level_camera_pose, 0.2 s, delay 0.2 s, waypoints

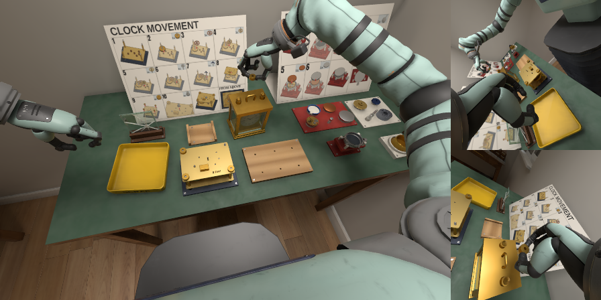R 82 333 435, -4 99 -10, -92 1 40, 6, tips 14 26 90, 16 50 91, 6 37 53. L -279 321 196, 0 100 0, -98 0 -20, 13, tips 14 -22 91, 14 -57 92, 6 -36 62. Base. Head -12 53. Camera 533, 2 86 52, 100 -2 0
R520583359496599490408501540006t500500500i500500500m500500500 L430580299500600500402500480013t500500500i500500500m500500500 B500500500 E500500

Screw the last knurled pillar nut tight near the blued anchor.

R509584337498599488403501526000t501505498i501495497m500500501 L430580299500600500402500480014t501500500m500500499
